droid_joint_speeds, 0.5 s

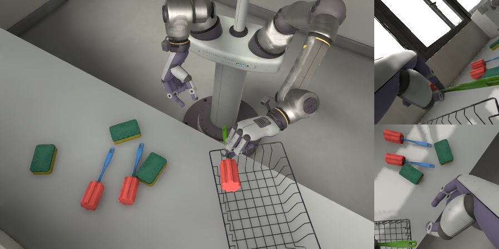R joints -32 44 61 -20 66 135, 631 22 206, 33 71 -62, 10 -68 -73, 15, tips 17 25 137, 25 77 139, 5 36 98, -11 31 88. L joints 6 39 88 -74 -34 30, 746 194 175, 60 -31 -74, -54 52 -66, 0, tips 15 -38 136, 23 -54 138, 5 -32 80, -11 -28 71. Camera 1186 264 956, -51 -23 -83, -40 92 0

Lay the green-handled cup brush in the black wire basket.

[0.03, -0.20, 0.21, 0.00, -0.02, -0.03, 0.86, 0.000, 0.000, 0.000, 0.000, 0.000, 0.000, 0.000, 0.000, 0.000, 0.000, 0.000, 0.000, 0.25, 0.23, -0.70, -1.49, 0.03, 1.12, 1.00, 0.000, 0.011, 0.005, 0.000, -0.007, 0.005, 0.000, 0.000, 0.000, 0.000, 0.000, 0.000]
